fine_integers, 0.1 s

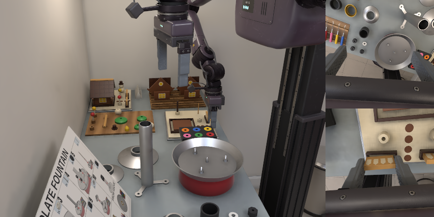R 149 -179 57, 3 12 -99, -32 -94 -12, 49. L 474 170 427, 0 0 -100, 0 -100 0, 110. Base. Camera 741 804 665, -32 -84 -43, -93 36 0
14865,-17946,5694,-29788,4857,-226,4869,47370,16983,42695,-31404,1,29,11000,0,0,0

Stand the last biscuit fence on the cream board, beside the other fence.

14827,-18006,5260,-29792,4869,-230,4660,47354,17000,42703,-31416,2,31,11000,-19,0,-1
